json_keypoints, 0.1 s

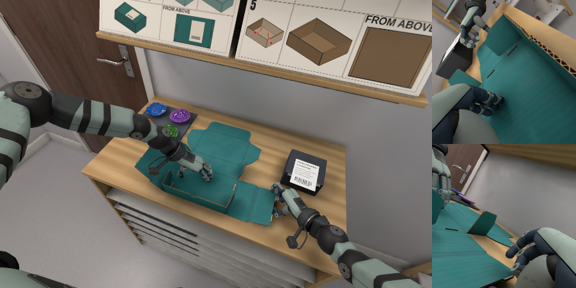R 517 -192 19, 20 58 -79, 77 41 49, 27, tips 13 12 90, 13 66 91, 5 37 62, -8 34 55. L 507 73 13, 3 -2 -100, -22 98 -2, 81, tips 13 7 102, 18 -89 104, 3 -90 105, -11 -90 102. Base. Camera 153 -125 645, 62 22 -75, 36 -93 2
{"right": {"points": [493.9, -261.8, 113.9, 499.4, -201.7, 7.5, 535.5, -182.5, 30.6], "thumb": [12.8, 12.1, 90.4], "index": [13.1, 66.3, 91.3], "middle": [5.4, 37.0, 62.0], "ring": [-8.1, 33.9, 55.1]}, "left": {"points": [503.1, 75.1, 133.1, 495.8, 122.2, 12.0, 517.5, 24.0, 14.3], "thumb": [13.3, 6.8, 102.4], "index": [17.5, -88.9, 104.3], "middle": [3.3, -89.7, 105.2], "ring": [-10.7, -89.7, 101.8]}, "base": [0.0, 0.0, 0.000]}

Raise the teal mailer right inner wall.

{"right": {"points": [495.6, -245.1, 116.1, 502.1, -184.4, 10.4, 536.1, -166.4, 32.1], "thumb": [12.8, 14.1, 90.4], "index": [13.1, 65.3, 91.3], "middle": [5.4, 37.0, 62.1], "ring": [-8.1, 33.9, 55.2]}, "left": {"points": [503.1, 73.3, 120.7, 493.5, 124.1, 1.2, 515.0, 25.8, 0.1], "thumb": [14.3, 6.6, 102.5], "index": [17.9, -89.2, 104.3], "middle": [2.6, -92.0, 106.0], "ring": [-10.7, -89.9, 101.7]}}
